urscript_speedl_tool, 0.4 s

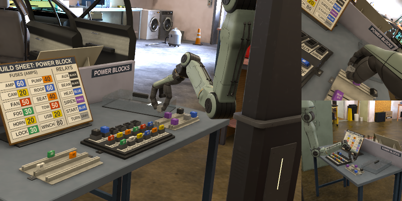R 86 529 1925, 0 100 0, -82 0 57, 21, tips 19 37 148, 30 77 150, 8 77 149, -13 48 73. Base. Camera 613, 2 25 97, 100 -8 0

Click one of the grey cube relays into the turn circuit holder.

speedl(in_tool([0.218, 0.026, -0.025, 0.00, 0.00, 0.00]), a=5)
rq_move(242)
set_thumb([0.000, 0.000, 0.000])
set_index([0.000, 0.000, 0.000])
set_middle([0.000, 0.000, 0.000])
set_ring([0.000, 0.002, -0.006])
set_base([0.000, 0.000, 0.000])
